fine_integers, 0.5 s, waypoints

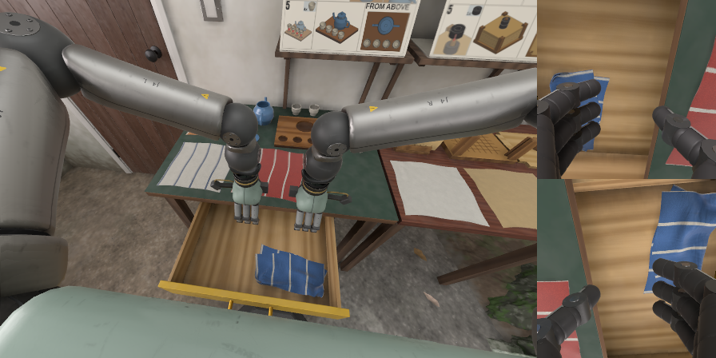R 420 -63 853, 0 0 -100, -100 0 0, 50, tips 0 -35 145, 23 33 147, 0 33 147, -23 33 146. L 422 102 854, 0 0 -100, 100 0 0, 49, tips 0 34 145, 23 -32 147, 0 -33 147, -23 -33 147. Base. Camera 130 10 1376, 62 8 -78, 13 -99 0
42024,-6289,85252,-22190,22178,37,4957,0,-3466,14511,2303,3288,14671,0,3261,14674,-2303,3278,14644,42186,10214,85391,22140,22241,35,4930,0,3446,14496,2303,-3238,14696,0,-3254,14658,-2303,-3269,14680,0,0,0

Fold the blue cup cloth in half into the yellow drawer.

45637,-5810,85682,-22186,22178,46,3764,0,-2818,14517,2303,2609,14675,0,2580,14677,-2303,2584,14648,40303,9059,82829,22771,21790,-11,3620,0,3118,14500,2303,-2796,14698,0,-2912,14661,-2303,-2828,14683,6,-4,4
